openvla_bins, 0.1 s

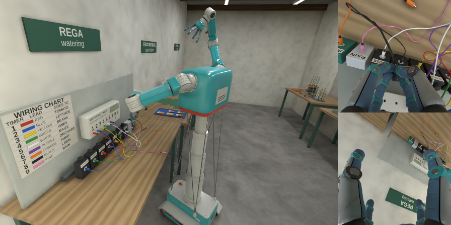R 186 -651 1417, -66 64 40, -39 17 -90, 126, tips 0 -73 123, 72 0 123, 0 72 123, -72 0 123. L -294 49 1381, -23 89 39, 74 42 -53, 5, tips 0 5 122, 8 0 122, 0 -14 125, -12 0 125. Base. Camera 777, 5 -93 -36

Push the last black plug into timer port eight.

128 128 128 128 128 128 255 128 128 128 128 128 128 128 128 128 128 128 128 114 126 127 126 141 137 0 128 128 128 128 128 128 128 128 128 128 128 128 128 128 128
